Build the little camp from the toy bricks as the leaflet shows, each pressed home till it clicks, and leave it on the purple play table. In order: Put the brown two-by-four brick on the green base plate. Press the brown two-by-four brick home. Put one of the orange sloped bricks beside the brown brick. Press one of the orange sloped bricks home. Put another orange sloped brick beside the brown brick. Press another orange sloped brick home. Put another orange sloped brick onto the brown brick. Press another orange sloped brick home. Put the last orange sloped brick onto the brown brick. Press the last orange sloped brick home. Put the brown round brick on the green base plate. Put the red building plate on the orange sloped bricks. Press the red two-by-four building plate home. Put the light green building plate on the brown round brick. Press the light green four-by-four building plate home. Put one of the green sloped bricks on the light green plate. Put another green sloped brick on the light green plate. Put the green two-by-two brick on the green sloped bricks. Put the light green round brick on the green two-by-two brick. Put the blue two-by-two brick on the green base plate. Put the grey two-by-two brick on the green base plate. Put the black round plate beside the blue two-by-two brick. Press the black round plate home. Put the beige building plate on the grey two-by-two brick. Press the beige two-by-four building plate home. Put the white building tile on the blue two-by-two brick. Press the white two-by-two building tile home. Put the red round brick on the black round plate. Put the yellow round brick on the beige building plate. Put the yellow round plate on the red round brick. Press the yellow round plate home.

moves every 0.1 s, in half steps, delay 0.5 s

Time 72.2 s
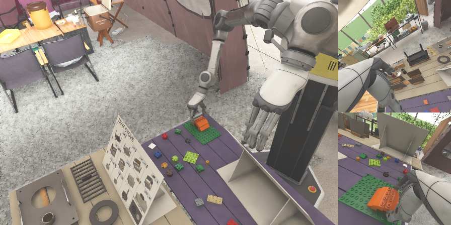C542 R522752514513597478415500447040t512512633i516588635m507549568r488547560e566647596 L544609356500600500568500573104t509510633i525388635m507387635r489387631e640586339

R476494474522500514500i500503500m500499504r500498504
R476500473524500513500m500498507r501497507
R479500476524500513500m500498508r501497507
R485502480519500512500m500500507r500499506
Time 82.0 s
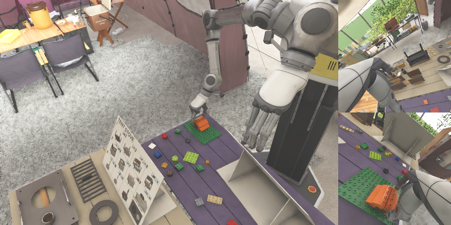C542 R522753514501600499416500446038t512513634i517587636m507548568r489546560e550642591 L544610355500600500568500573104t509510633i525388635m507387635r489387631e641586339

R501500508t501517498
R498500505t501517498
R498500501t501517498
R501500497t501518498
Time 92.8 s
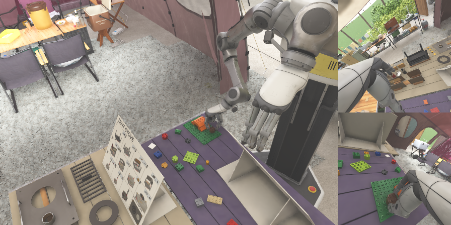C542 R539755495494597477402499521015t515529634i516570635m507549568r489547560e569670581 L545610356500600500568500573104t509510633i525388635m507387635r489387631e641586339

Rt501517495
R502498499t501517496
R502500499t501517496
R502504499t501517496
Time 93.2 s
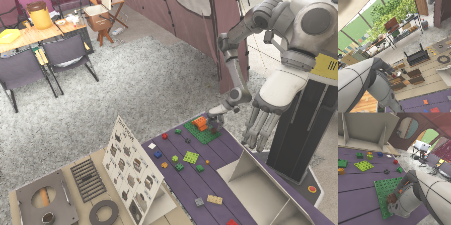C542 R541755494494597476402499519015t515528634i516570635m507549568r489547560e570671581 L545610355500600500568500573104t509510633i525388635m507387635r489387631e641586339

R503506501t501517495
R504508501t501517495
R503506503t501517495
R499502504t501517495
R497500503t501517496
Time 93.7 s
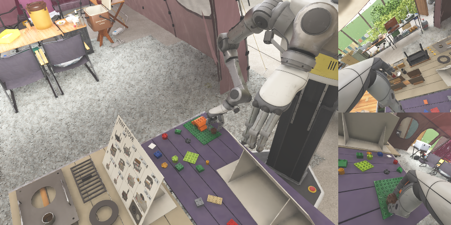C542 R541756494494597476402499519015t515528634i516570635m507549568r489547560e570671581 L545610355500600500568500573104t509510633i525388635m507387635r489387631e641586339

R497500497t501517496
R500500494t500517496 L503498501
R506500494t500517495
R509500497t500517495
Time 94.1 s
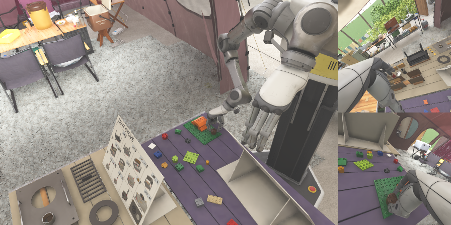C542 R541757494494597476402499519015t515529634i516570635m507549568r489547560e570672580 L545610355500600500568500573104t509510633i525388635m507387635r489387631e641586339

R510500503t500517495
R504500505t500516496
R499500503t500516496
Rt500516496
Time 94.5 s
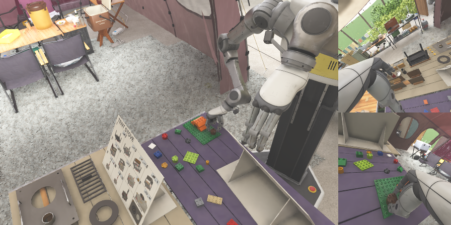C542 R540757494494597476402499519015t515529634i516570635m507549568r489547560e570672580 L545610356500600500568500573104t509510633i525388635m507387635r489387631e641586339

Rt500517496
Rt500517496
Rt500517495
Rt500517495
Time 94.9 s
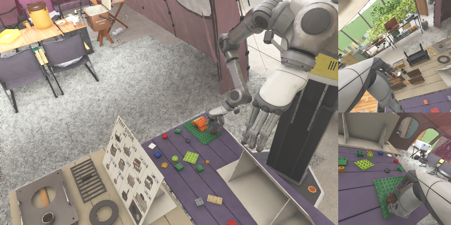C542 R541757494494597476402499519015t515529634i516570635m507549568r489547560e571672580 L545610356500600500568500573104t509510633i525388635m506387635r489387631e640586339

R500504500t501525492i504477492e490502495
R500510500t501527491i504474490
R500516500t501528491i505474490
R499522498t501528491
R501520497t501528491
Rt503527491i503474490
R499518498t502527491
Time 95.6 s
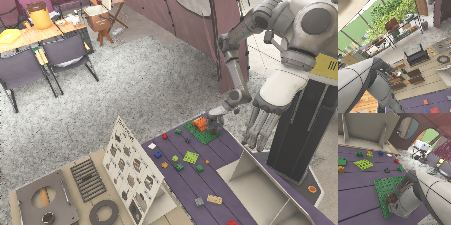C542 R541757494494597476402499519014t515529634i516570635m507549568r489547560e570672580 L545610356500600500568500573104t509510633i525388635m506387635r489387631e640586339

Rt503527491
Rt503527491
R501512497t502525493i503477492
R501506497t502522494i503479494
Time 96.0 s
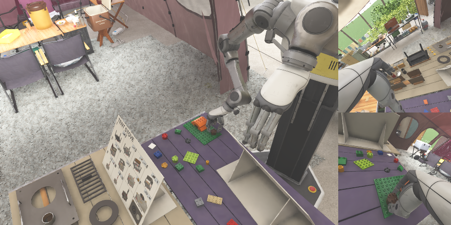C542 R541759494494597476402499519014t515529634i518570635m507549568r489547560e570672579 L545609356500600500568500573104t509510633i525388635m507387635r489387631e640586339

R499502498t501511497i502489497
R499502498t500501500i501500500
R502500499t500500499
Rt500501500i500501500
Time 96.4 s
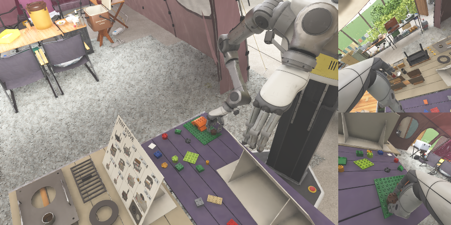C542 R541759494494597476402499519014t515529633i517570634m507549568r489547560e570672579 L545610355500600500568500573104t509510633i525388635m507387635r489387631e640586339

R502492499t500501500i500501500
R502478499t500499500
R502466499i500502500
R502460499t500499500e488486508
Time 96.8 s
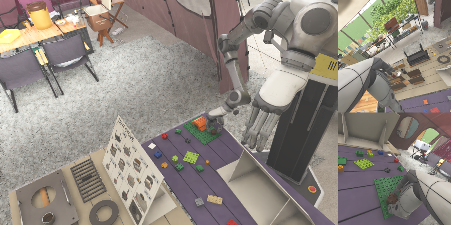C542 R541759494494597476402499519017t515526634i517570635m507549568r489547560e570672579 L544610355500600500568500573104t509510633i525388635m507387635r489387631e640586339

R503458501500500500500i500502500m500499503r500499502
R502454499i500502500m500499506r500497506
R502462499i500502500m500500506r500497507
Ri500502500m500500507r500498507
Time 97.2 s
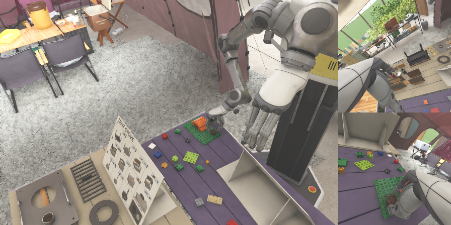C542 R541756494494597476402499519019t514526634i517572635m507549568r489547560e570672580 L544609356500600500568500573104t509510633i525388635m507387635r489387631e640586339

Rm500500506r500499505
Rm500499505
R503498501m500500502r500500502
Rt500499501i499502501
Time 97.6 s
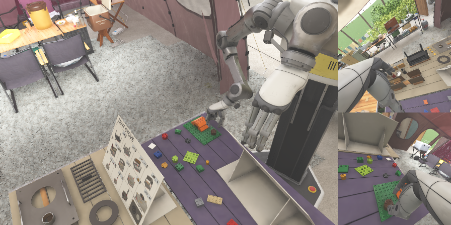C542 R541747494495597476402499519020t514525634i517575635m507547572r489545564e568669582 L544609356500600500568500573104t509510633i525388635m507387635r489387631e640586339

Rt499491502i499511502
Rt496480502i499523502m500500501
Rt495472499i500528499
Rt496475497i501522497
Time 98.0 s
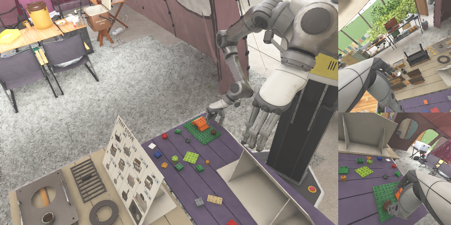C542 R541746494494597476402499519021t514525634i517577635m507547579r489543571e568668583 L544609356500600500568500573104t509510633i525388635m507387635r489387631e640586339

hold
hold
hold
hold
R491484480500492500500t501506501i500497501
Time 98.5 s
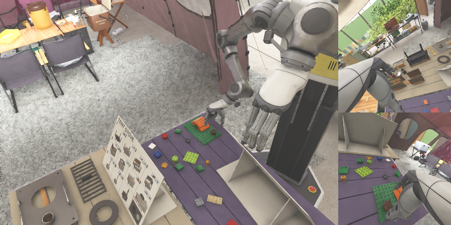C542 R541746494494597476402499519053t511505636i516601637m507547580r489543571e568668583 L544609356500600500568500573104t509510633i525388635m507387635r489387631e640586339

R479468459502482499500t502509501i500493501e452496483
R468452437502472499500t502511501i500490501e427492473
R461442425504464501500t502510500i500490500e415488464
R458438415504460501500t502510498i500491499e411486457
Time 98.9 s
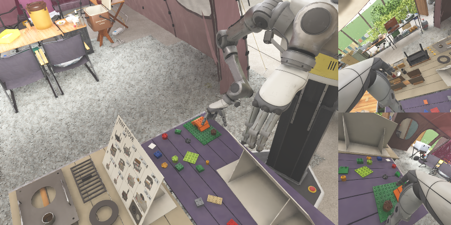C542 R541746494494597476402499519073t509490633i517612634m507547580r489543571e568668583 L544609356500600500568500573104t509510633i525388635m507387635r489387631e640586339

R459438413504460501500t502509495i500491496e411482451
R459440413503462501500t502508494i500490493e411478446
R459440413503462501500t501504495i499495495e413474444
R461444412503460501500t500502498i499500500e416472440
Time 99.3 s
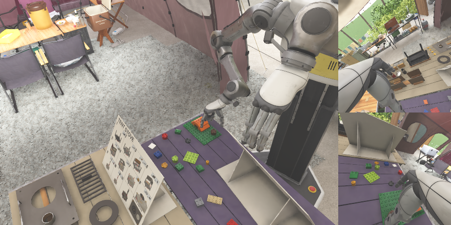C542 R536739484498597477400499504057t510501634i517602636m507547580r489543571e560667580 L545610356500600500568500573104t509510633i525388635m507387635r489387631e640586339

R461446412503460501500t500505499i500496500m500500499r500500499e419468437
R461450412503460501500t500501499i500499498m499500500r500500501e424464435
R463454411503460503500t500502500i501497499r500501500e432464433
R465458411501462504500t500507499i501493499m500500497r500501497e438464431
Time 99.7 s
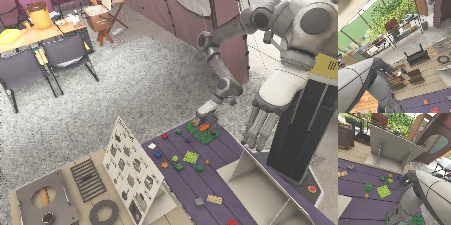C542 R528728468503598480402499478040t513512630i517590632m507547580r489543571e541663570 L544609356500600500568500573104t509510633i525388635m507387635r489387631e640586339

R467462410501462502500t500498500i500500499m501500500r500499500
R467466412501460502500t499500500i500499499r500499500
R470472413501460504500t499495500i499505499m500500502r500500502
R474478414501462504500
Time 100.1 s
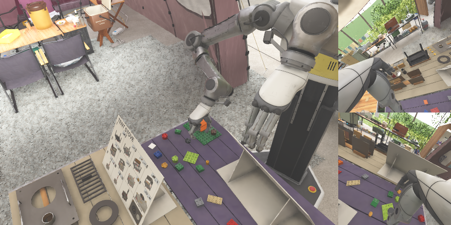C542 R518716447508599485415499448034t514516627i516586629m506547580r489543571e524657557 L544609356500600500568500573104t509510633i525388635m507387635r489387631e641586339

R479484414501462504500
R483492415499460504500
R488498417499460504500
R497506418499462504500
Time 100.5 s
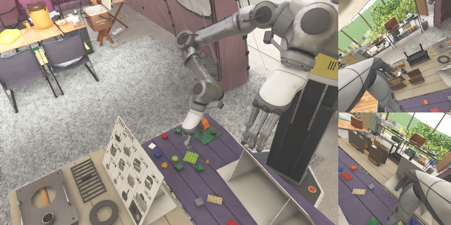C542 R510709429510599490433499426032t514517627i517584628m507547580r489543571e512649543 L544610356500600500568500573104t509510633i525388635m507387635r489387631e641586339

R503512423501462504500
R510520426501462504500
R518524430499462504500e494484411
R528532435497460503500
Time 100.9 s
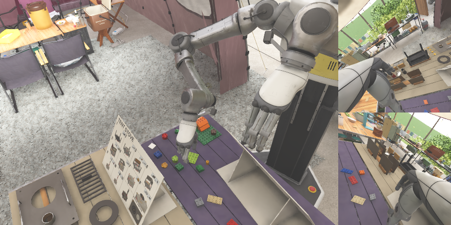C542 R505707411509599494457498410036t513514627i516587627m507547580r489544571e505644527 L544610356500600500568500573104t509510633i525388635m507387635r489387631e641586339

R536538439499460504500
R543546442499462504500
R553550446498462505500
R561554449498462505500
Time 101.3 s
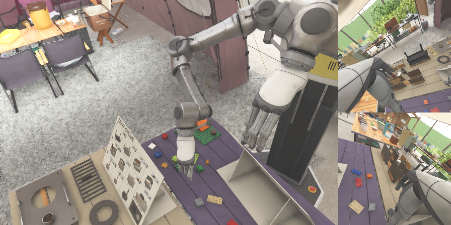C542 R505710394508600497485499401036t513514627i516587627m507547580r489544571e501640509 L544610355500600500568500573104t509510633i525388635m507387635r489387631e641586339

R566558454498460505500
R572564458497460503500
R575566459497462503500
R578568462499462504500
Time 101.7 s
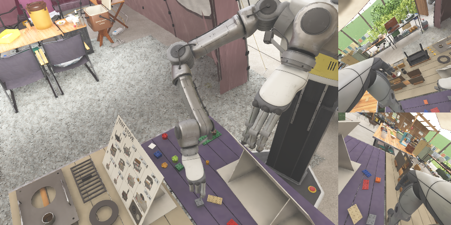C542 R511718383507600499510498401036t513514627i516587627m507547580r489544571e502638492 L544610355500600500568500573104t509510633i525388635m507387635r489387631e641586339

R578566469498464505500
R568556476497472503500
R548540485499480503500
R525520493499488503500
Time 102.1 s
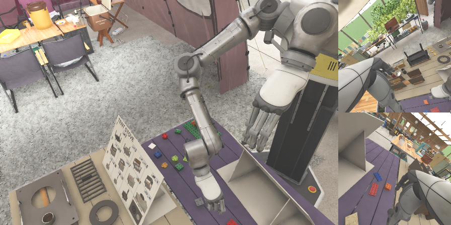C542 R526733371504600499541497409036t513514627i516587627m507547580r489544571e508642474 L545610355500600500568500573104t509510633i525388635m507387635r489387631e641586339

hold
hold
hold
hold
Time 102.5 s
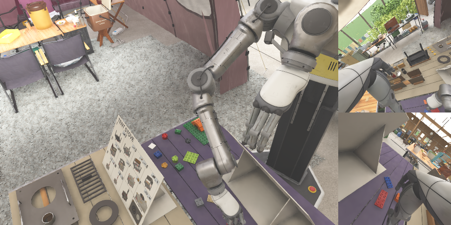C542 R541746364502600498561497421036t513514627i516587627m507547580r489544571e521652461 L545610355500600500568500573104t509510633i525388635m507387635r489387631e641586339

hold
hold
R502496506
hold
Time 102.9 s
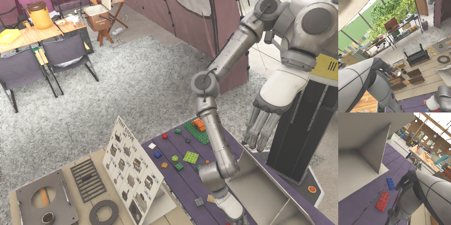C542 R542748364502600498564497423036t513514627i516587627m507547580r489544571e524654458 L545610355500600500568500573104t509510633i525388635m507387635r489387631e641586339

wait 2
R511514500t500502498i500498498
R519534500503500501500t500504499i500496500m500500499r500500499
R522544501t500501498i500499499m500500501r500499500
R515544501t500500501i501499500m500500501e540524475
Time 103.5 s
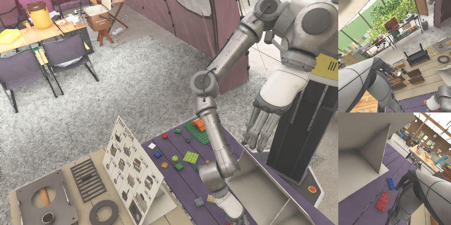C542 R542748364502600498564497423036t513514627i516587627m507547580r489544571e524654459 L545610355500600500568500573104t509510633i525388635m507387635r489387631e641586339

R510538503501500502500t500503501i501496499m500500498r500500498e537520479
R503528503t500505500i501495499m500500496r500500497
R503522503t500500498i499502500m500500501r500500501
R501518504t500500499i500500499m500500501r500500501
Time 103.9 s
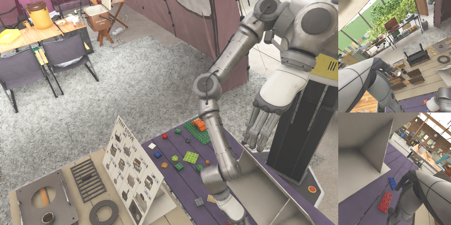C542 R545753364502600499564498423032t514517625i516584627m507547580r489544571e527656457 L545610355500600500568500573104t509510633i525388635m507387635r489387631e641586339

R501510504t500503499i500499500m500500497r500501498
Rt500499499i499505501m500500501r500500501
Ri499506501m500500502
Ri499507501r500500502
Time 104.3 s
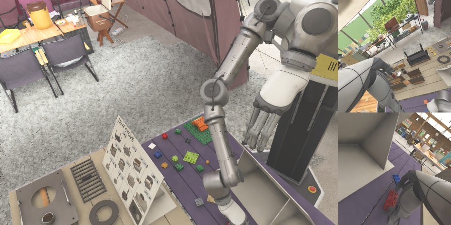C542 R546761364501600500564499423028t514520626i517581626m507547578r489543569e534661454 L545610355500600500568500573104t509510633i525388635m507387635r489387631e641586339

Ri499507502
R501500504
R501496504t500502499i499502502
Rt501505498i500497501
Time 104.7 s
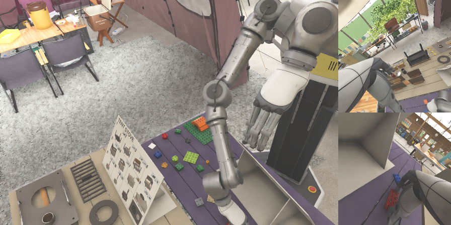C542 R546762363501600499564498423028t514519624i517580623m507547578r489544569e536662453 L545609356500600500568500573104t509510633i525388635m507387635r489387631e641586339

R503496501501498502500
hold
Rt500501500
Rt500503500i501494498m500500497r500500497
